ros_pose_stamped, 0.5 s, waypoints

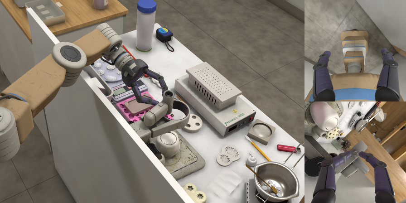R 424 -577 212, -52 -80 -29, 45 -54 71, 19, tips 0 -18 146, 0 18 147. L 283 -22 261, 0 0 -100, 0 -100 0, 126, tips 0 75 146, 0 -74 147. Camera -405 -643 1010, 71 7 -70, 17 -98 7
right_pose: {position: {x: 0.4240, y: -0.5772, z: 0.2121}, orientation: {x: 0.799, y: 0.068, z: -0.366, w: 0.472}}
right_gripper: {position: 0.0193}
right_thumb: {thumb_x: 0.0000, thumb_y: -0.0182, thumb_z: 0.1458}
right_index: {index_x: 0.0000, index_y: 0.0178, index_z: 0.1468}
left_pose: {position: {x: 0.2830, y: -0.0216, z: 0.2610}, orientation: {x: -1.000, y: 0.000, z: 0.001, w: 0.001}}
left_gripper: {position: 0.1261}
left_thumb: {thumb_x: 0.0000, thumb_y: 0.0746, thumb_z: 0.1460}
left_index: {index_x: 0.0000, index_y: -0.0740, index_z: 0.1466}

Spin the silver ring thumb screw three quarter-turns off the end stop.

right_pose: {position: {x: 0.4220, y: -0.5798, z: 0.2112}, orientation: {x: 0.737, y: 0.296, z: -0.501, w: 0.343}}
right_gripper: {position: 0.0197}
right_thumb: {thumb_x: 0.0000, thumb_y: -0.0184, thumb_z: 0.1462}
right_index: {index_x: 0.0000, index_y: 0.0181, index_z: 0.1470}
left_pose: {position: {x: 0.2830, y: -0.0217, z: 0.2610}, orientation: {x: -1.000, y: 0.000, z: 0.001, w: 0.001}}
